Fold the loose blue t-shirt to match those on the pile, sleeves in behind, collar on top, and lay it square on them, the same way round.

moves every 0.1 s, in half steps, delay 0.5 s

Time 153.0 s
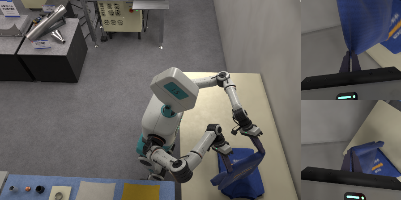C556 R600813342537571440469570564006e525754326 L653814367553561442473578557006e610783481

R525510481489518495500 L535508437483516493500
R527510482488520496500 L532508437482516495500
R527510482488520496500 L533508440482514495500
R526510484488516496500 L532506444483514496500
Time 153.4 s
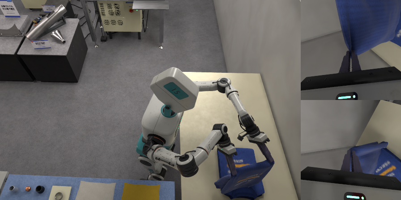C556 R605815337530564429483576562006e533755332 L662815353549551429485585551006e611790475

R522508486490514498500 L526506450485512497500
R518506488491512499500 L522506459488508496500
R516506492494508498500 L517504468491506496500
R509504494496506499500 L512502479494504498500
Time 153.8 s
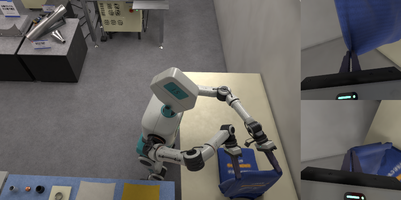C556 R611817333520557420494582557006e542757339 L669817340542540418495591542006e611798464

R504502498497504498500 L506502487496502499500
R503500500 L502500494
hold
hold
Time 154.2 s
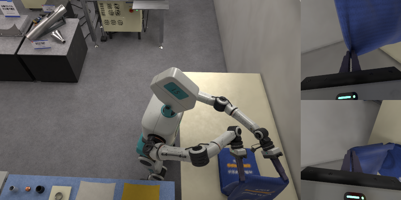C556 R616819330512551415500586551006e549762345 L675819329535531412500594533006e606807450

hold
hold
hold
hold
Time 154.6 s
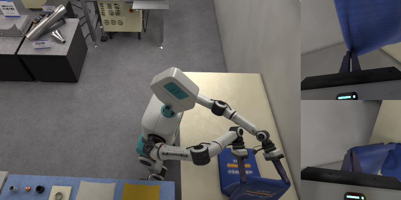C556 R617819330510550414503587550006e551764347 L676819327534529410501595531006e602808442

hold
hold
hold
hold
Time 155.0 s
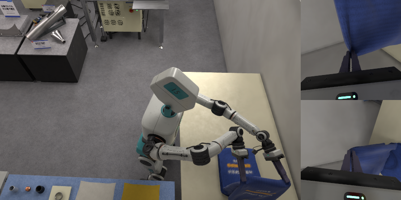C556 R617819330511550414502587550006e551764347 L676819327534529410501595531006e602808442

hold
hold
hold
hold
